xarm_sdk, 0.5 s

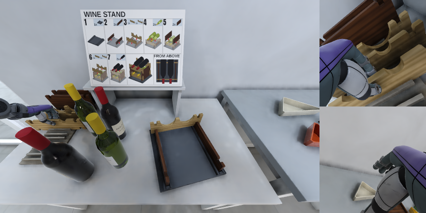R 387 -441 395, 32 -22 -92, 76 -52 39, 96, tips 15 -12 123, 21 106 124, 4 106 125, -13 107 122. L 523 549 77, 0 0 -100, -100 -2 0, 7, tips 15 -36 125, 21 -58 126, 4 -58 125, -13 -58 122. Base. Head 0 43. Camera 171 0 513, 73 0 -68, 0 -100 0
right.set_servo_cartesian([387.1, -440.7, 395.3, 157.3, 0.0, 55.8])
right.set_gripper_position(850)
right.move_thumb(15.0, -12.0, 123.1)
right.move_index(21.1, 105.6, 124.2)
right.move_middle(4.0, 106.3, 125.3)
right.move_ring(-12.5, 106.7, 121.6)
left.set_servo_cartesian([522.6, 549.0, 77.0, 179.9, 0.2, -88.9])
left.set_gripper_position(62)
left.move_thumb(15.4, -36.0, 124.6)
left.move_index(20.5, -58.0, 125.6)
left.move_middle(4.3, -58.1, 125.1)
left.move_ring(-12.9, -57.9, 121.7)
base.move(0.0, 0.0, 0.0)
head.move(0.1, 43.1)

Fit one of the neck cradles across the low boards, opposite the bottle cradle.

right.set_servo_cartesian([387.2, -440.6, 395.4, 157.3, 0.0, 55.8])
left.set_servo_cartesian([500.8, 546.7, 162.5, 177.5, 0.2, -90.2])
left.set_gripper_position(0)
left.move_thumb(16.1, -53.6, 118.5)
left.move_index(20.5, -47.9, 121.9)
left.move_middle(4.7, -53.4, 123.1)
left.move_ring(-12.8, -55.8, 121.0)
